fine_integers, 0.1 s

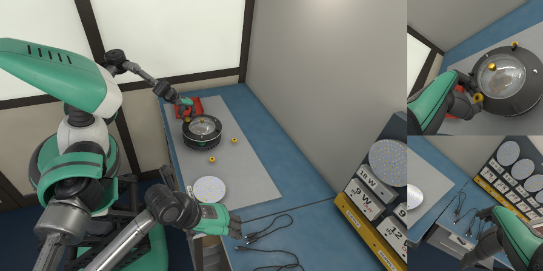R 387 -390 1017, 0 0 -100, 100 0 0, 96, tips 15 -12 123, 21 106 124, 4 106 125, -13 107 122, -28 104 102. L 455 233 905, -1 -1 -100, -94 -35 1, 17, tips 16 -32 124, 24 -64 125, 6 -64 125, -10 -42 56, -22 -41 51. Base. Camera 295 -664 1605, 19 72 -67, 96 -27 -1
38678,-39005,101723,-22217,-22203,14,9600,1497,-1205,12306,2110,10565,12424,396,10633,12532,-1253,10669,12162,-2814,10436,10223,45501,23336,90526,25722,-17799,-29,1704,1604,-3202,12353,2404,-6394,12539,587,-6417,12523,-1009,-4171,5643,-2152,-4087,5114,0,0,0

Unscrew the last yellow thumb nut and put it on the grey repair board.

38725,-39095,101697,-22208,-22198,-1,9600,1492,-1201,12307,2112,10562,12425,393,10631,12533,-1256,10666,12164,-2816,10434,10224,45579,23165,90592,29619,-10594,-93,215,1804,-4402,11953,2229,-5454,12291,529,-5430,12127,-1009,-4371,5543,-2152,-4187,5114,-7,4,2
